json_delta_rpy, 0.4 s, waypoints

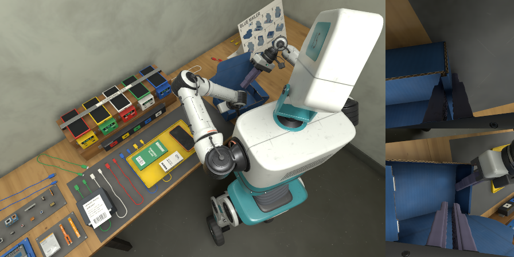R 479 -139 147, -5 60 -80, 5 80 60, 9. L 456 -4 26, 46 4 -89, -9 100 0, 9. Base. Camera -178 415 1049, 49 -19 -85, -38 -93 -1

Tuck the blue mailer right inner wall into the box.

{"right": {"position": {"x": 0.0, "y": -114.0, "z": -17.2}, "rotation": {"roll": 3.1, "pitch": 4.3, "yaw": -4.7}, "grip": 0.46}, "left": {"position": {"x": 0.0, "y": 0.1, "z": -0.4}, "rotation": {"roll": 0.1, "pitch": -0.1, "yaw": 0.1}, "grip": 0.00}}
